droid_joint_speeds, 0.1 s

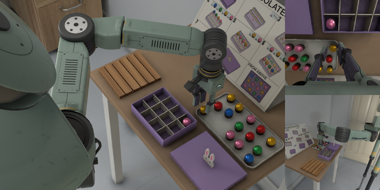R joints -62 98 92 105 83 86 137, 711 81 58, 0 -1 -100, -1 100 -1, 32. Torso joints 617. Base. Camera 99 -472 1054, 36 53 -76, 82 -57 0

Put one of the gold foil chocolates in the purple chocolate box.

[0.00, -0.03, 0.04, 0.00, 0.04, -0.03, 0.00, 0.74, -0.001, 0.000, 0.000, 0.00]
